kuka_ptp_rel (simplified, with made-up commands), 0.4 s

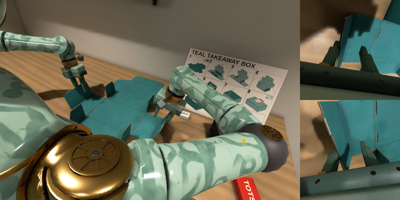R joints 88 54 -82 106 122 -95 80, 481 -214 67, 0 26 -97, 2 97 26, 46. L joints 102 52 -100 103 125 -85 72, 490 220 67, 0 -25 -97, -1 -97 25, 45. Torso joints 303. Base. Camera 2 -337 523, 75 28 -60, 40 -91 6

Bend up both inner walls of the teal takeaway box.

R: PTP_REL {A1 5.69, A2 -7.13, A3 -0.92, A4 0.13, A5 3.29, A6 -2.83, A7 9.20}
R: GRIP(45.2)
L: PTP_REL {A1 4.47, A2 -6.97, A3 0.63, A4 0.50, A5 3.22, A6 -2.16, A7 8.56}
L: GRIP(44.5)
